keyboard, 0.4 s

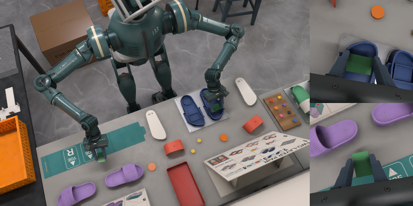R -321 1273 316, 10 84 -54, -98 0 -18, 34. L 285 1300 586, 20 85 -48, -93 0 -38, 50. Base. Camera 1364, -4 90 43, 100 4 0

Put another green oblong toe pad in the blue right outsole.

R> d63 r8 w36 q17 x4 L> a1 f1 x4
